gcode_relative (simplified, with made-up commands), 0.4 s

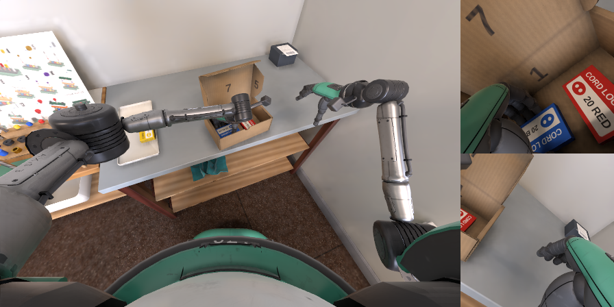R 546 -279 923, 21 7 -97, 90 37 22, 96, tips 15 -12 123, 21 103 125, 4 106 126, -12 107 121, -28 103 103. L 545 4 820, 0 0 -100, -88 -47 0, 52, tips 15 -12 125, 21 -79 125, 4 -79 126, -12 -79 122, -27 -75 109. Base. Head 0 52. Camera 117 0 1306, 53 0 -85, 0 -100 0

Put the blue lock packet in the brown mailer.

T2 G91 G1 X0.1 Y-0.3 Z-0.4 A0.0 B0.0 C0.0 S60.1
T2 M100 (thumb) -0.2 6.7 0.1
T2 M100 (index) -0.2 -6.7 0.0
T2 M100 (middle) 0.3 -6.4 0.0
T2 M100 (ring) -0.2 -6.9 0.0
T2 M100 (little) -0.1 -9.4 0.0
